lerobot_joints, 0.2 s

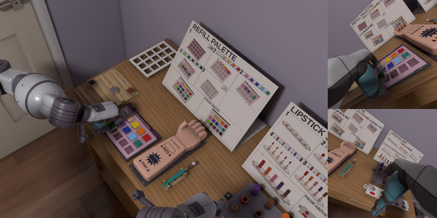R joints 90 63 -27 132 -115 101 -130, 626 -299 181, 0 0 -100, 100 0 0, 119, tips 21 -14 152, 30 130 154, 6 130 155. L joints 88 56 -53 141 33 -100 69, 623 195 29, 13 9 -99, -99 -8 -14, 11, tips 24 -36 133, 27 -78 135, 9 -55 81. Torso joints 269. Camera 402 -493 1083, 33 49 -81, 83 -55 0
{"right_j1.pos": 90.1, "right_j2.pos": 63.1, "right_j3.pos": -26.9, "right_j4.pos": 131.9, "right_j5.pos": -115.0, "right_j6.pos": 101.0, "right_j7.pos": -130.4, "right_grip.pos": 100, "right_thumb_x.pos": 21.3, "right_thumb_y.pos": -13.5, "right_thumb_z.pos": 151.9, "right_index_x.pos": 30.0, "right_index_y.pos": 129.6, "right_index_z.pos": 153.6, "right_middle_x.pos": 5.7, "right_middle_y.pos": 130.2, "right_middle_z.pos": 154.5, "left_j1.pos": 87.7, "left_j2.pos": 55.6, "left_j3.pos": -53.5, "left_j4.pos": 140.6, "left_j5.pos": 32.8, "left_j6.pos": -99.6, "left_j7.pos": 68.5, "left_grip.pos": 9, "left_thumb_x.pos": 24.2, "left_thumb_y.pos": -35.7, "left_thumb_z.pos": 132.9, "left_index_x.pos": 26.8, "left_index_y.pos": -78.4, "left_index_z.pos": 135.0, "left_middle_x.pos": 8.8, "left_middle_y.pos": -55.3, "left_middle_z.pos": 80.7, "t1.pos": 268.6}

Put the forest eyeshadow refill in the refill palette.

{"right_j1.pos": 90.0, "right_j2.pos": 63.1, "right_j3.pos": -26.9, "right_j4.pos": 131.9, "right_j5.pos": -114.9, "right_j6.pos": 100.8, "right_j7.pos": -130.4, "right_grip.pos": 100, "right_thumb_x.pos": 21.2, "right_thumb_y.pos": -13.5, "right_thumb_z.pos": 151.9, "right_index_x.pos": 30.0, "right_index_y.pos": 129.5, "right_index_z.pos": 153.6, "right_middle_x.pos": 5.7, "right_middle_y.pos": 130.2, "right_middle_z.pos": 154.5, "left_j1.pos": 87.6, "left_j2.pos": 55.1, "left_j3.pos": -53.7, "left_j4.pos": 140.5, "left_j5.pos": 32.3, "left_j6.pos": -99.8, "left_j7.pos": 68.6, "left_grip.pos": 0, "left_thumb_x.pos": 24.7, "left_thumb_y.pos": -39.1, "left_thumb_z.pos": 131.9, "left_index_x.pos": 27.2, "left_index_y.pos": -76.2, "left_index_z.pos": 133.8, "left_middle_x.pos": 8.8, "left_middle_y.pos": -54.7, "left_middle_z.pos": 81.3, "t1.pos": 268.6}
